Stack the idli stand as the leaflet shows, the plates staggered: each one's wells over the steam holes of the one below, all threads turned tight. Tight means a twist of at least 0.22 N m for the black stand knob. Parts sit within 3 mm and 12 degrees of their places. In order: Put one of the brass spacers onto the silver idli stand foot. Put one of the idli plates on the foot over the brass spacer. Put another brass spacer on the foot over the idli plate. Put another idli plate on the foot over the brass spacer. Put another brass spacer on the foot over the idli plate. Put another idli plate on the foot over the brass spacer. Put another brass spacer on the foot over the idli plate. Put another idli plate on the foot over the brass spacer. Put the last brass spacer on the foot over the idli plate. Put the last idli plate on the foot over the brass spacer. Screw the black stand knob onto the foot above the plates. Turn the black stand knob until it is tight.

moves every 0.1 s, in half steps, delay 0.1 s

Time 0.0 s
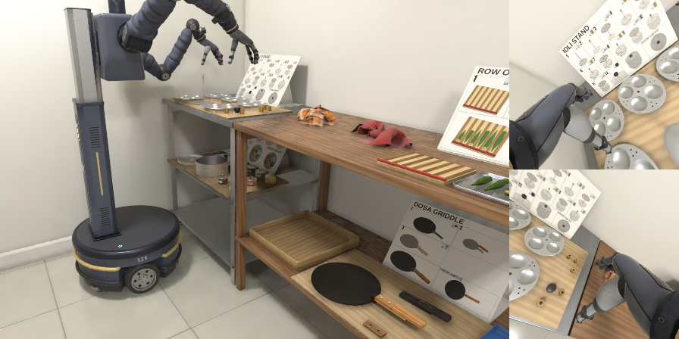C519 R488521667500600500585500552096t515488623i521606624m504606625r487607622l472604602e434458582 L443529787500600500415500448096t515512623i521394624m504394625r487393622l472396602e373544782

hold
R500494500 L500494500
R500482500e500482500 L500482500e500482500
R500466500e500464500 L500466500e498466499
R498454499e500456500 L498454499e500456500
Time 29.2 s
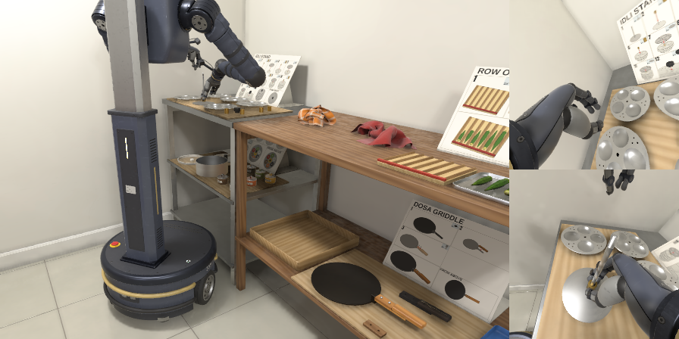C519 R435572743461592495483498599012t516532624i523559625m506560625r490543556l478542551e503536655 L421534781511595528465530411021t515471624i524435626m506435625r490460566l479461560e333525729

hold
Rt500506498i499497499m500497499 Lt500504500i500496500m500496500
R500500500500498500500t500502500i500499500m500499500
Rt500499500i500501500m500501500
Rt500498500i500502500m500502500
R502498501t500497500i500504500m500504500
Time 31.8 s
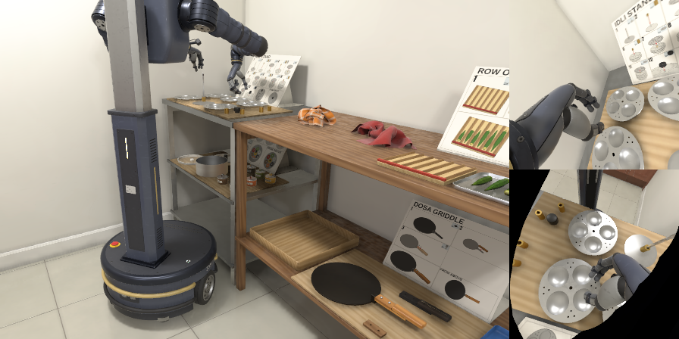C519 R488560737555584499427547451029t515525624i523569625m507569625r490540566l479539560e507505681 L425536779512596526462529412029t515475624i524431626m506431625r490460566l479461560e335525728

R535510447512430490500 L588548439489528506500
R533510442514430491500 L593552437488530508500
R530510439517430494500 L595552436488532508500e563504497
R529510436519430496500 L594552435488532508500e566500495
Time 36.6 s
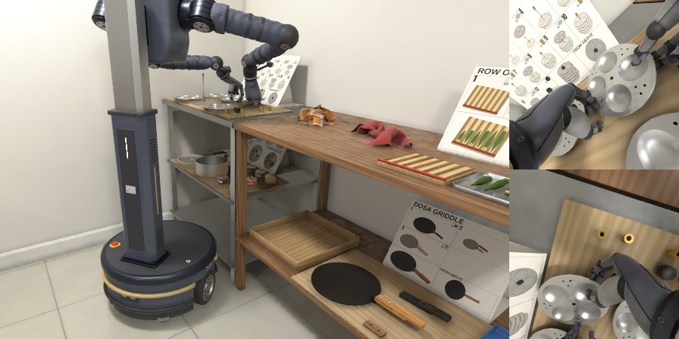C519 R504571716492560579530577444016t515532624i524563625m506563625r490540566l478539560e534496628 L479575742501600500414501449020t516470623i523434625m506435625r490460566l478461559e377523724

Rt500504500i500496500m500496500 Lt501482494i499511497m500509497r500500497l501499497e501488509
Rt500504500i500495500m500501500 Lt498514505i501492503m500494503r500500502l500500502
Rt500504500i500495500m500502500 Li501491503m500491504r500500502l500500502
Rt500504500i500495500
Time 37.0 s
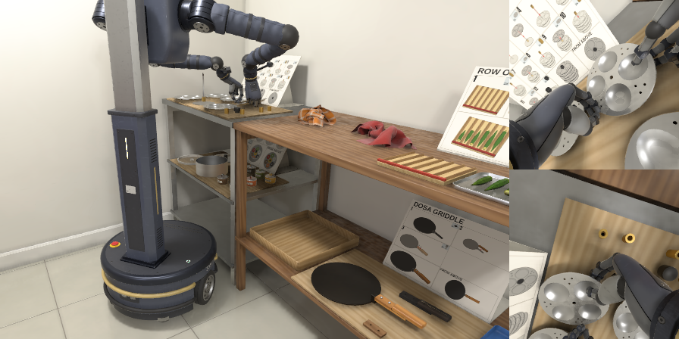C519 R504571716492560579531577444008t515536624i524558625m506561625r490540566l478539560e534496628 L479576742500600500414500449005t515460622i523442624m506440624r490460564l479461558e377521726

Rt500504500i500495500 Lt500506501i501494501r500500502l500500501
Rt500504500i499500500 Li501494501
Rt500501500i499498499 Li501494501r500500501
Rt501514494i498491496m499493497r500500499l501500499
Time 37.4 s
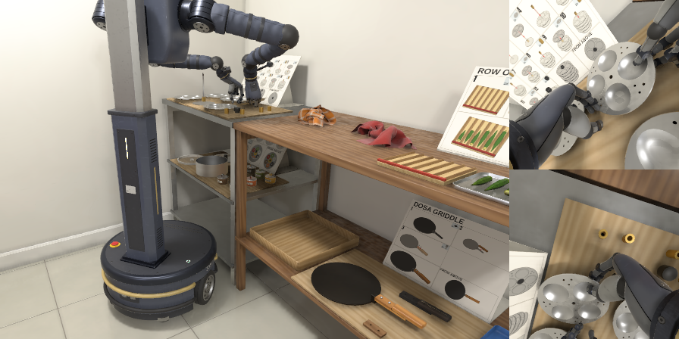C519 R504571716492560579531577444004t515540625i524556626m506562625r490540566l478539560e534496628 L479576742500600500414500449019t515470624i523437625m506435625r490460566l479461559e377521726

Rt504528486i497483493m499486494r500500497l501500497 Li501495501
Rt505536479i495479490m499483491
Rt505534480i494479490m499488494r500500497l501500497 L500500500i501496501
Rt505534480i493479490m499488494r500500497l501500498 L492484505
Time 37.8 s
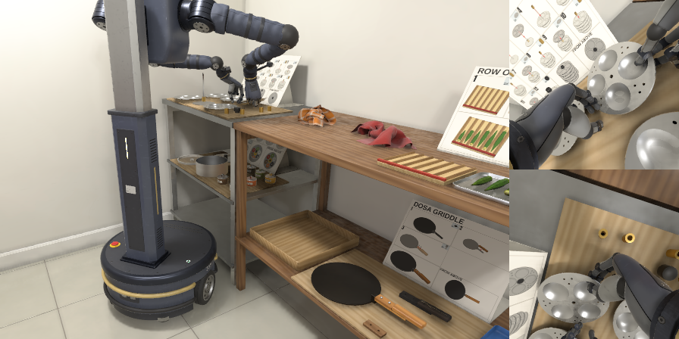C519 R503571716492560579530577444000t515543623i526554625m506555622r490540563l479539557e534496628 L478576741500600500414500449020t515471624i524435625m506435625r490460566l479461559e377521726

R500498500l500500498 L477464515i501496501
R498480499t505531482i494480491m501489495r500500497l500500498 L454442531i500501500
R498462499501502498500t504524488i495484493m501493497l500500498 L434422543i499503500
R496450500500504500500r500501497l500501498 L433404547e439452543
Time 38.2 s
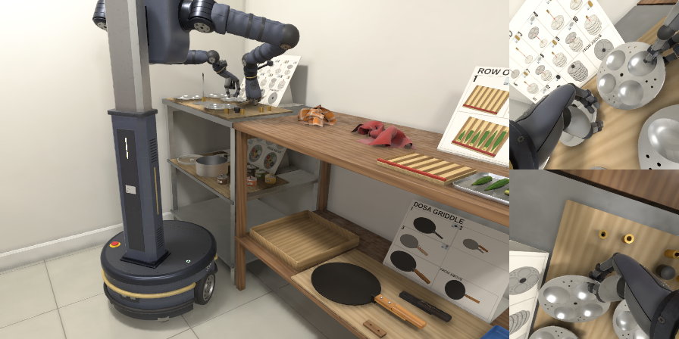C519 R504569716492561579530577444000t514543623i524554626m505556623r490540560l479539554e534495628 L471566746500600500414500449022t515471624i524432626m506435625r490460566l479461559e371518730

R493442502502508501500m500492496l500501498 L441394548e447448537
R486432503505522504500t505528486i496482492m500490495r500501498l500501498 L433414562i500501499e442464527
R475424503506536507500t506531483i496481491m500488494r499501498 L418444580
R460420508506544507500t507535480i495479490m500486493l500501499e499490542 L407470591
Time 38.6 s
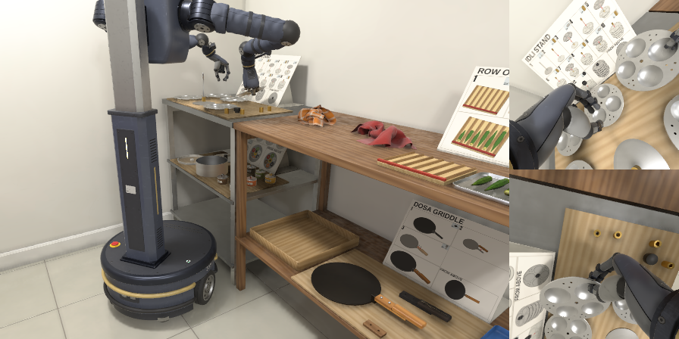C519 R502555716501559581522579442000t514542623i523554626m505556623r490541557l479541552e535492628 L456547759500600500414500449021t515471624i524435625m506435625r490460566l479461559e357509738

R447424514508548507500r499501499 L404486594
R436434516510550508500r500502499 L406500593
R427444517510550506500i495481490 L416506585
R413452520511552504500 L437508564
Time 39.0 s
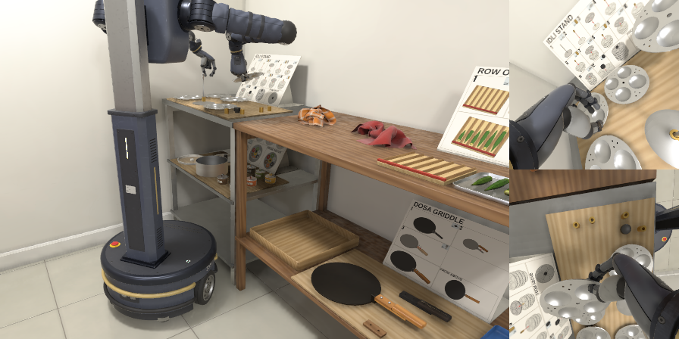C519 R490539719527555579496582444000t514543623i524552625m508556623r490543556l478542551e533491641 L436545779500600500414500449021t515471624i524435625m506435625r490460566l479461559e342506740

R401462524513556505500e440514640 L456506541502500501500
R390476528514554503500e422490646 L477502521
R386486529512552502500e409456643
R387496527513548501500t508535479m497485492e397446628
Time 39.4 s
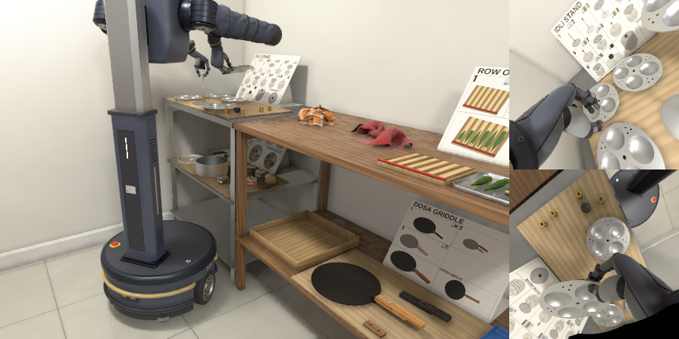C519 R469532724555550567473586457000t514542623i525552625m508556623r490543556l478542551e520493671 L428546787500600500414500449021t515471624i524435625m506435625r490460566l479461559e336505739

R392502525511542500500e391450606
R416506519508532501500e410460572
R444506513506520500500t509535479m503487493e436466544
R472504506504510501500e466474521
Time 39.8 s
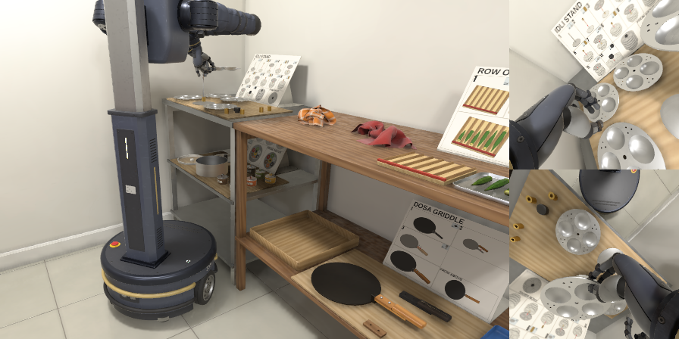C519 R449533729573546551464589473000t514542623i525553625m501555623r490543556l478542551e498482694 L428546787500600500414500449021t515471624i524435625m506435625r490460566l479461559e336505739

R491500501502504501500e489484511
Re497494501
hold
hold
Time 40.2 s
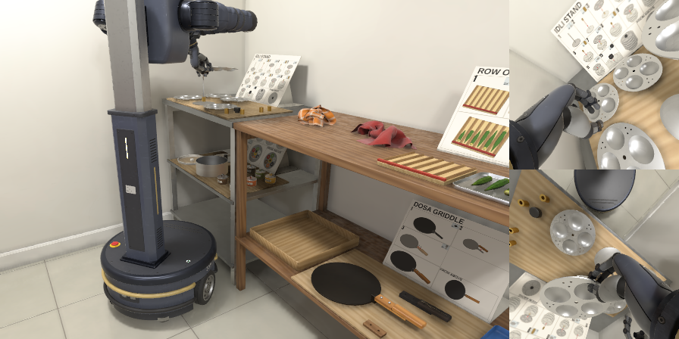C519 R447533729574545549463589475000t514543623i525553625m503555623r490543556l478542551e493478697 L428545787500600500414500449021t515471624i524435625m506435625r490460566l479461559e336505739

hold
Rt507535480i494479490 L500500500
hold
hold
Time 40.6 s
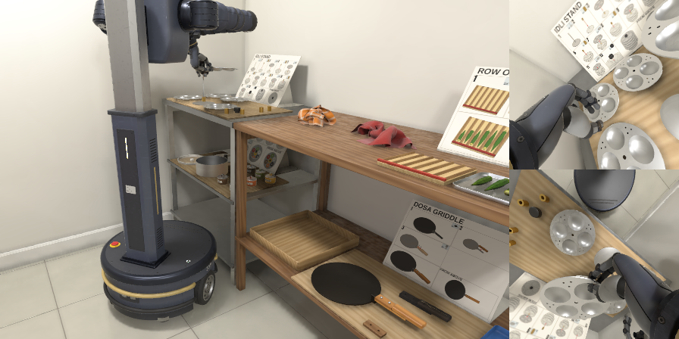C519 R447533729574545549462589475000t514543623i524554626m503555623r490543556l478542551e493478697 L428546787500600500414500449021t515471624i524435625m506435625r490460566l479461559e336505739

R498498499 L501500498
hold
hold
hold
R488496504506506502500
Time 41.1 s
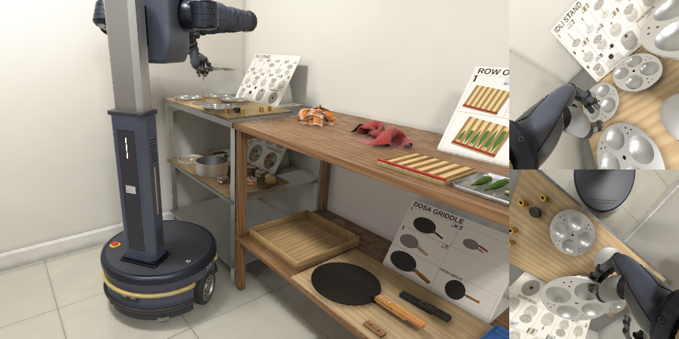C519 R446533729574545549462589474000t514543623i523554626m502555623r490543556l478542551e493478697 L428546787500600500414500449021t515471624i524435625m506435625r490460566l479461559e336505739

R471492508511512504500e473480515 Le498500499
R443496510510510502500t508534480i495478488m503487492e442470527
R419502510e423484533
R408504510500500500500e418508530
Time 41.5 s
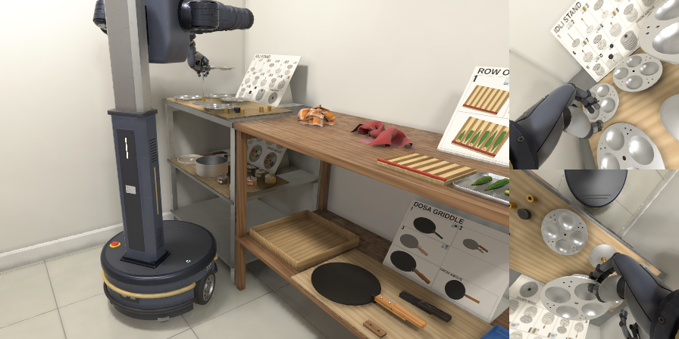C519 R440532731576544547459590482000t514543623i523554626m504555623r490543556l478542551e487475700 L428546787500600500414500449021t515471624i524435625m506435625r490460566l479461559e336505739

R415504510i494480490m496487493e422524526
R440510507e443524514
R465516502i494482490m496485492
R485520501
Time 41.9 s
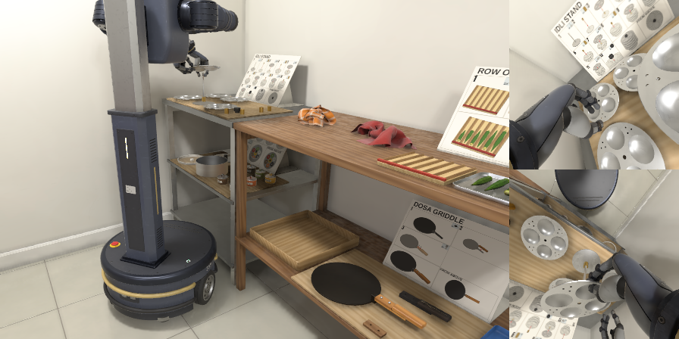C519 R422534733576544547459589482000t512543623i524552625m507557623r490543556l478542551e470479706 L428546787500600500414500449021t515471624i524435625m506435625r490460566l479461559e336505739

R496522500e498526499
R500524500e503538497
R503528499t510534480i494482491e501540496
R503542499499500502500e502544494
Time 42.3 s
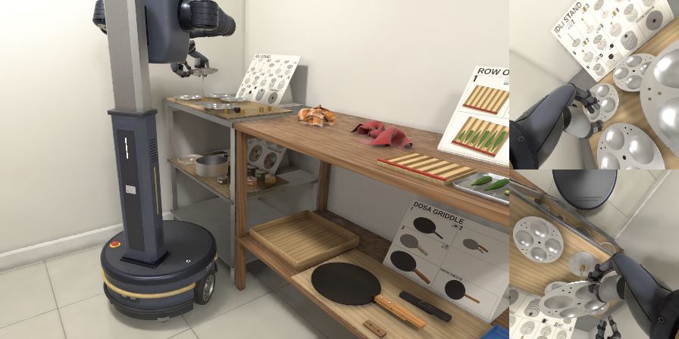C519 R420539733576545547459589482000t513543623i525551624m510557623r490543556l478542551e468484706 L428546787500600500414500449021t515471624i524435625m506435625r490460566l479461559e336505739

R500558500498500506500e509562488
R500574500495500509500t511534480m495484491e511572483
R502584501492500510500t511530483i495482491m495485491e510576478
R506584500494500510500t514534480i495481490m494481488e512574475
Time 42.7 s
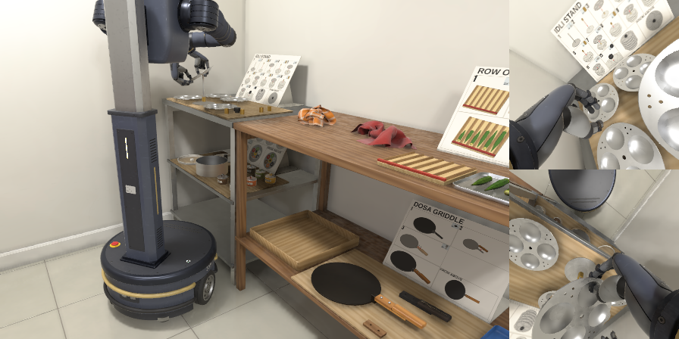C519 R420551733575548546456588480000t511543623i524552625m510558624r490543556l478542551e469497703 L428545787500600500414500449021t515471624i524435625m506435625r490460566l479461559e336505739

R507570503495500509500i497488494m495477486e510566474
R504550500495500507500t522532481i498493496e505554476
R503532499498500506500m497476485e506534483
R499514497
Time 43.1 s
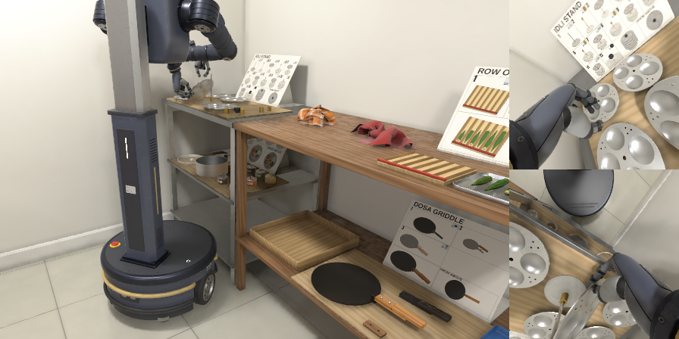C519 R421566733572554544452584476000t506546621i520545622m507560624r490543556l478542551e470511698 L428546787500600500414500449021t515471624i524435625m506435625r490460566l479461559e336505739

R498504499t523532481i497494497
R500500500
hold
R500498500
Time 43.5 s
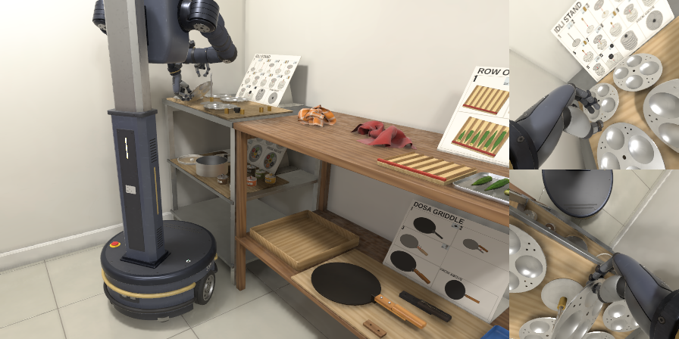C519 R420568733571555544451584476000t506546621i521546622m506560625r490543556l478542551e471513697 L428546787500600500414500449021t515471624i524435625m506435625r490460566l479461559e336505739

R494492504504502506500
R486484508508504512500
R484482509509504514500t524533480m499475484
R484482509511504517500
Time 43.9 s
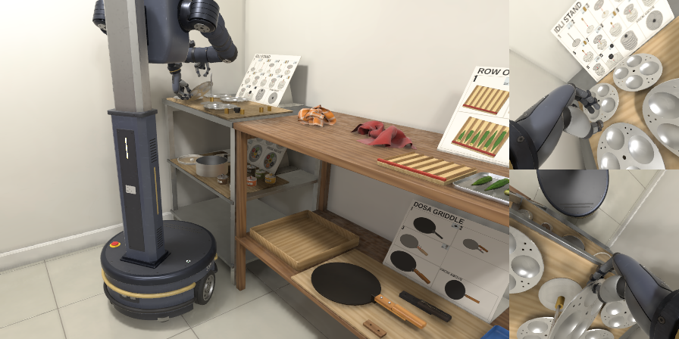C519 R419567734569557544447582479000t506545621i521546623m506560624r490543556l478542551e471513697 L428546787500600500414500449021t515471624i524435625m506435625r490460566l479461559e336505739

R484476509514506520500
R484468509515510523500
R482462508515510527500
R482460508517508528500
